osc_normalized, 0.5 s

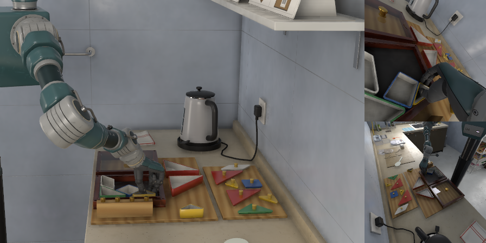R 369 -196 42, 5 2 -100, 90 44 6, 12, tips 14 34 124, 24 61 125, 6 60 125, -10 40 61, -22 41 54. Base. Camera -150 -1790 744, 35 90 -27, 93 -36 2

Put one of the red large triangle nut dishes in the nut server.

[0.070, 0.054, 0.185, 0.002, 0.022, 0.109, 0.72, 0.007, -0.004, 0.000, 0.004, 0.006, 0.000, 0.000, 0.000, 0.000, 0.001, -0.001, 0.014, 0.005, -0.007, 0.029, 0.000, 0.000, 0.000]
